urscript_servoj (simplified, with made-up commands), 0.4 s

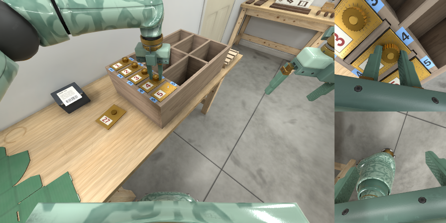R joints 100 74 -71 114 -132 135 3, 427 -373 237, 0 1 -100, -21 -98 -1, 110. L joints 114 12 -103 72 137 -101 83, 569 47 187, 0 -1 -100, -12 -99 1, 27. Torso joints 261. Base. Head 0 54. Camera 171 0 499, 58 0 -81, 0 -100 0
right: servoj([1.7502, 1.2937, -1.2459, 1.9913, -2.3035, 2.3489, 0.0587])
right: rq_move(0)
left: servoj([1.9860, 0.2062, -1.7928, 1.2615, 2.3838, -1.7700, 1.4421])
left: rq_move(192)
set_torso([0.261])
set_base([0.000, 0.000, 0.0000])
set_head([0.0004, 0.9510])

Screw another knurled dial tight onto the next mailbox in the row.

left: servoj([1.8708, 0.2214, -1.6081, 1.2632, 2.2984, -1.9277, 0.6869])
left: rq_move(255)
set_base([0.000, 0.000, -0.0002])
